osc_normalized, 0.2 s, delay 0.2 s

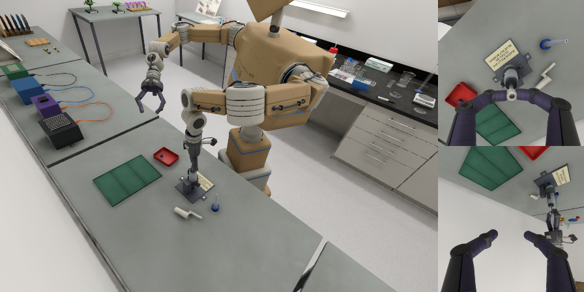R 503 -43 279, 26 83 -50, -95 30 0, 46, tips 0 -32 146, 0 31 146. L 382 197 154, 0 0 -100, 12 99 0, 7, tips 0 13 128, 0 -11 126. Base. Camera 540 752 808, -31 -66 -68, -93 35 9

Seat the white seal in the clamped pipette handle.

[0.000, 0.000, 0.000, 0.000, 0.000, 0.000, 0.27, 0.000, 0.000, 0.000, 0.000, 0.000, 0.000, 0.001, -0.001, -0.048, 0.000, 0.000, 0.000, 1.00, 0.000, 0.000, 0.000, 0.000, 0.000, 0.008, 0.000, 0.000, 0.000]
